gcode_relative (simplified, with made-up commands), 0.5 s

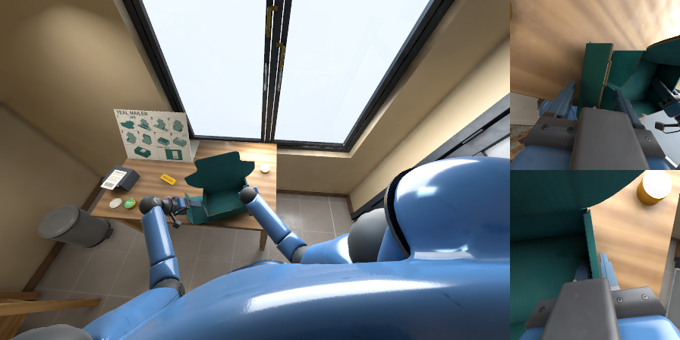R 518 -122 25, 49 -13 -86, 0 -99 15, 21. L 506 175 58, 17 -47 -87, -1 -88 47, 71. Base. Camera 98 -21 862, 55 -17 -82, -30 -95 0

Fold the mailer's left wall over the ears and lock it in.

T1 G91 G1 X0.0 Y0.0 Z0.0 A0.0 B0.0 C0.0 S20.2
T2 G91 G1 X3.9 Y-23.6 Z1.3 A-3.6 B-0.1 C-0.3 S91.8
